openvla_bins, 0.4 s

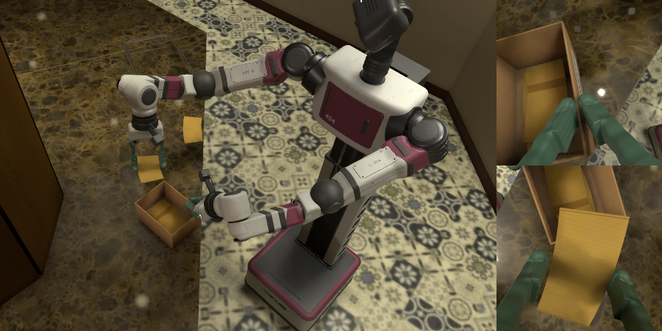R -277 -5 1254, -3 85 53, -95 13 -28, 61. L -156 108 1255, -59 6 80, 65 -55 52, 1. Camera 1124, 9 -63 -77

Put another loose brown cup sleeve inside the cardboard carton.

152 167 106 116 96 83 145 128 128 128 128 128 128 0
